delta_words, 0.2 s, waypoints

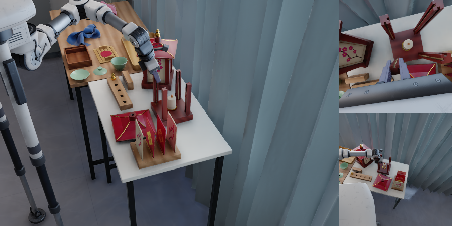R -45 912 1357, 31 94 13, 37 0 -93, 19. Camera 1090, 1 63 77, 100 -1 0

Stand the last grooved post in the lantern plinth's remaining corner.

R down 24 away 1 tipaway 0 close 19
